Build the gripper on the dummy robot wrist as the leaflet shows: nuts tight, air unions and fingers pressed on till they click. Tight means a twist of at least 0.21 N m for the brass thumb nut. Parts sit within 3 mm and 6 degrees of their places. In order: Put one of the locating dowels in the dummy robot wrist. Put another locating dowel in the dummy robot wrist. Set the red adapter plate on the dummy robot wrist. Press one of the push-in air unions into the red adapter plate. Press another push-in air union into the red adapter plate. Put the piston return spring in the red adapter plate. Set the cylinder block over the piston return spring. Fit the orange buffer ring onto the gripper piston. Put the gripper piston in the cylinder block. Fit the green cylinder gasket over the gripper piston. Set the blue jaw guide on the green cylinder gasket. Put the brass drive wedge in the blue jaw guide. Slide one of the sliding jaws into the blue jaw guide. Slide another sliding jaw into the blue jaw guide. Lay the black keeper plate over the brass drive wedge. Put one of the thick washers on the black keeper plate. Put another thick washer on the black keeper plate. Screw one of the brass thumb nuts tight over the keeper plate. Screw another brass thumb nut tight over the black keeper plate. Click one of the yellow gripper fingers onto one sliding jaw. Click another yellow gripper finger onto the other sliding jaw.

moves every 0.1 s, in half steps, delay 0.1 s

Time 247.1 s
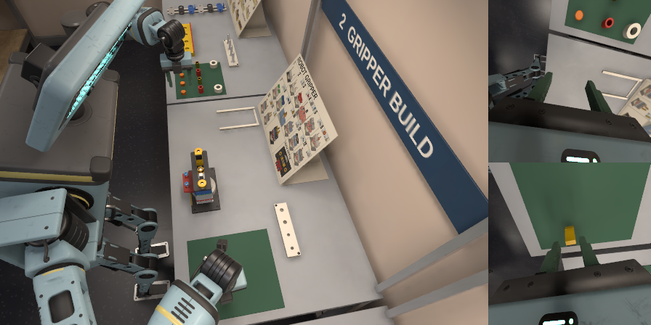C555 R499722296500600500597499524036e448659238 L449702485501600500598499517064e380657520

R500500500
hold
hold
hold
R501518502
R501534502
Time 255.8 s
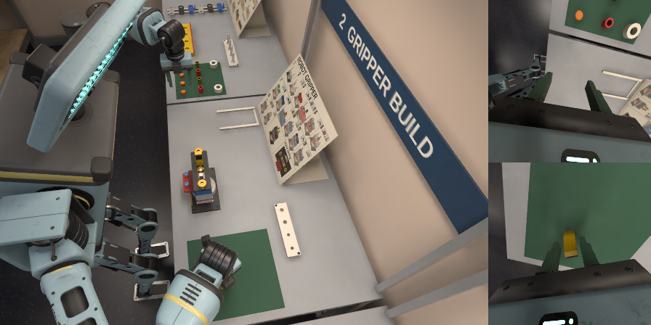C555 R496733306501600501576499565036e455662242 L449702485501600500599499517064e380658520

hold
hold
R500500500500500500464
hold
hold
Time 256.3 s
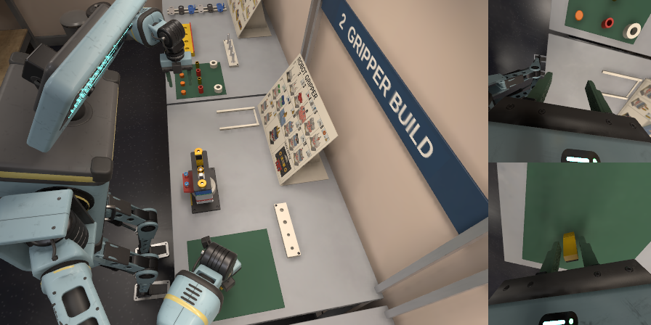C555 R497734306501600501576499565028e455663242 L449702485501600500598499517064e380658520

hold
R500498500
R500484500e500488500
R500464500
R502444499
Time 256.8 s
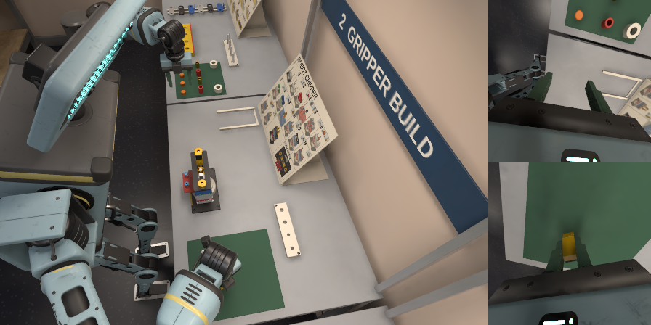C555 R497732306501600501576498565021e455662242 L449702485501600500598499517064e380658520

R500440500
R501458502
hold
hold
hold
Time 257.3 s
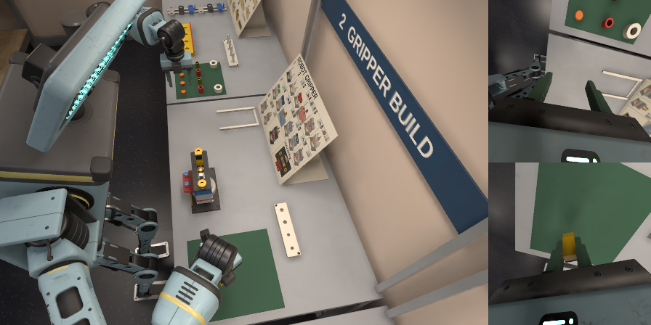C555 R497722306501600501576499565021e454659241 L449702485501600500598499517064e380658520

R494488522500478500500
R488474547500456500500
R485464565499440498500
R483460573500430500500e547478537
R481458574500426500500e550476542
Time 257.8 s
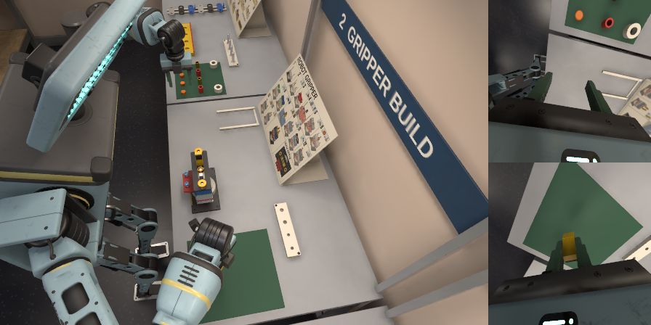C555 R494717316501600501548499588021e459657245 L449702485501600500598499517064e380658520

R482458576500426500500e553474550
R481460574500426500500
R483454577502428499500
R480460577501428502500
R482460576500426500500
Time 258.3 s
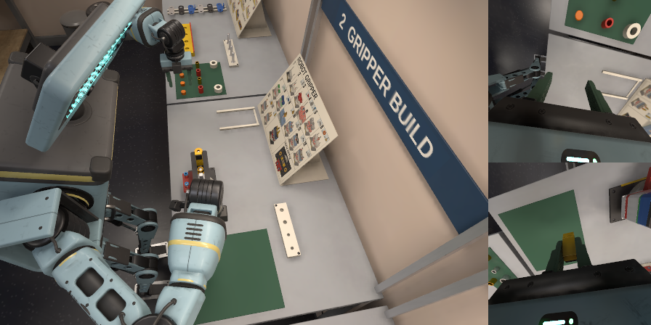C555 R489705337501600501481499598021e473651259 L449702485501600500598499517064e380657520

R482458576500426500500e542472571
R482458576500426500500e537470571
R482460576500426500500e534476573
R479464575501426502500e530484575
R482478576503428501500e526488575
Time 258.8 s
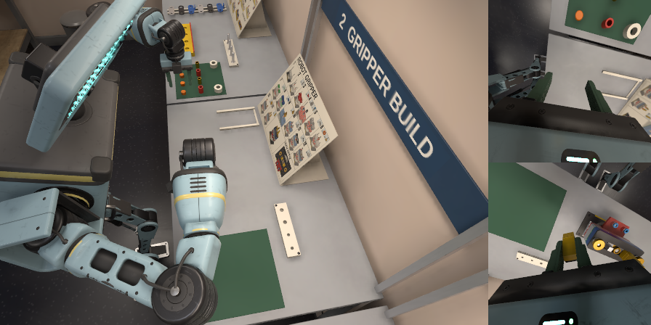C555 R483694357501600501421500562021e484644278 L449702485501600500598499517064e380658520

R482492576502428499500
R479500575502426499500
R480504572500428500500
R486514559500442500500
R489520544502458499500
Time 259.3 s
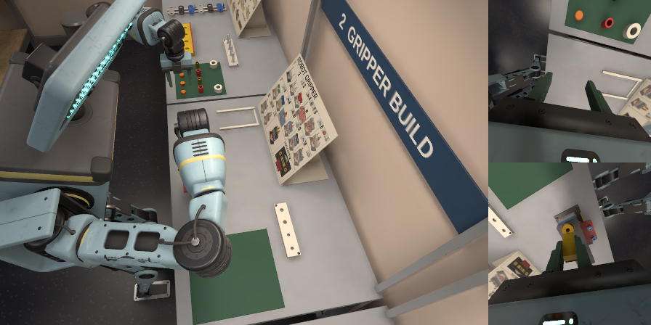C555 R478693378500600500400500499021e491644300 L449702485501600500598499517064e380658520

R494518522502478499500
R499514505
hold
R500502500500500500500
hold
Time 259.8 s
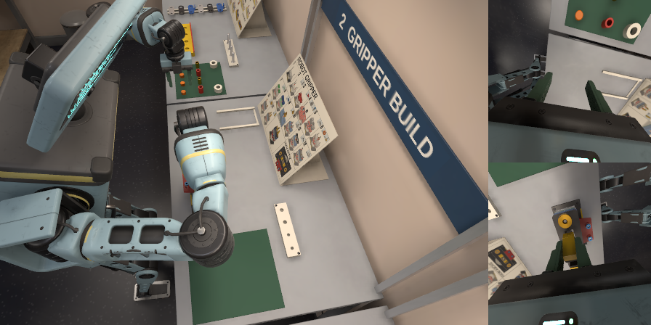C555 R477696382500600501401500485021e492646306 L449702485501600500599499517064e380658520

hold
R500502500500498500500
R498504501
R498506501499498503500
R500508500
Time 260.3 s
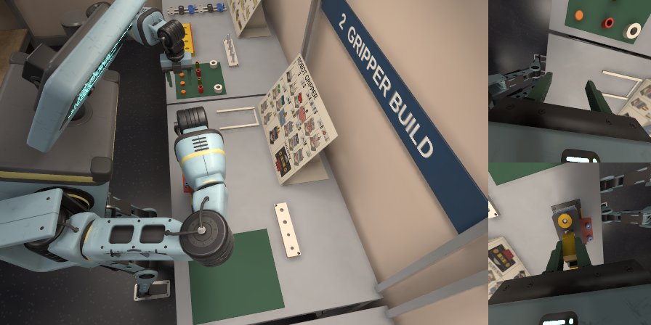C555 R477697382500600501401500484021e492647306 L449702485501600500598499517064e380658520

R500512500500500500500
R499516498
R499518498
R500518500
R500512500
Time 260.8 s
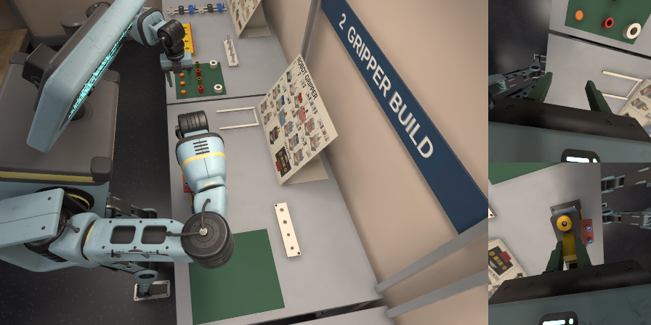C555 R477701382500600501401500483021e492649306 L449702485501600500598499517064e380658520

hold
hold
R500500500
R500494500
hold
hold
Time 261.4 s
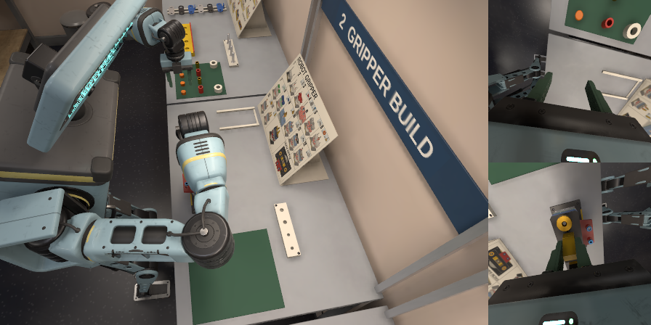C555 R477701382499600501401500483021e492649306 L449702485501600500599499517064e380658520

R500498500
R500500500
R500502500
R500502500500500500514
R500502500500500500509
hold
R500500500
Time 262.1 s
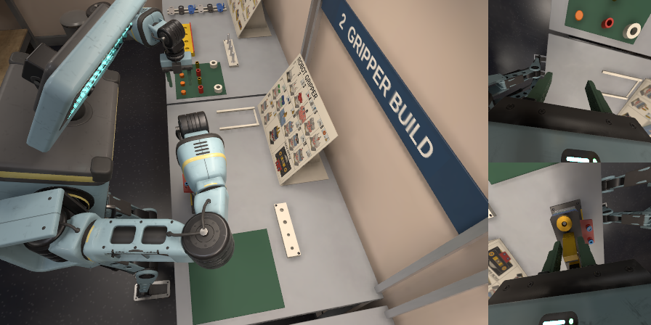C555 R477701382500600501401500483030e492649306 L449702485501600500598499517064e380658520

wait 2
R500482500
R500464500
R500452500e495466499
R500450496500500500540
R505452474500500500540
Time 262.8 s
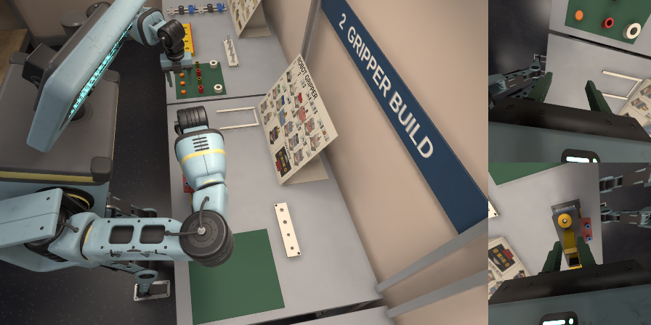C555 R477695382500600501401500483030e492645306 L449702485501600500598499517064e380658520

R511458445500500500540
R518466413500500500537
R520476393
R519484391
R517488402
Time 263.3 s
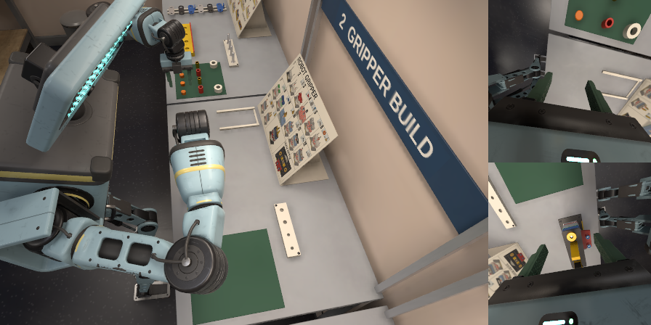C555 R480684364500600502401500483090e487642288 L449702485501600500598499517064e380658520

R515496426
R510502450e476504456
R505504476
hold
hold
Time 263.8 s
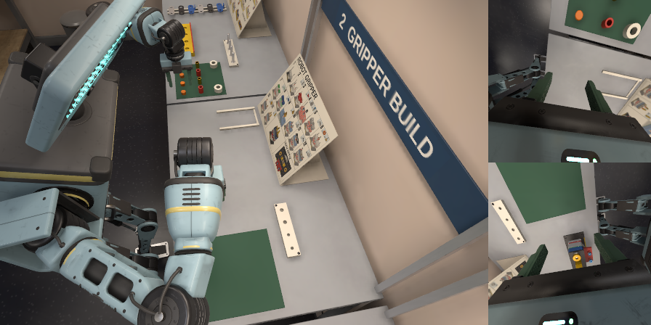C555 R483683347500600501401500483090e480644271 L449702485501600500598499517064e380657520

R500500500
hold
hold
hold
hold
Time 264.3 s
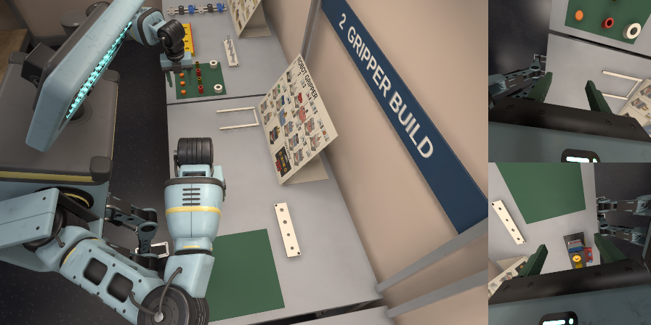C555 R483683347500600501401500483090e480644271 L449702485501600500598499517064e380657520

hold
hold
hold
hold
hold
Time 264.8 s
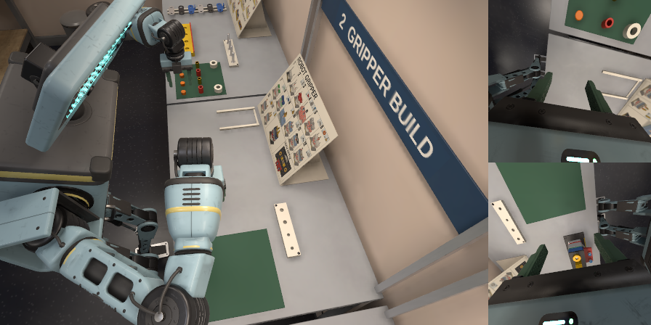C555 R483683347500600501401500483090e480644271 L449702485501600500598499517064e380657520

done
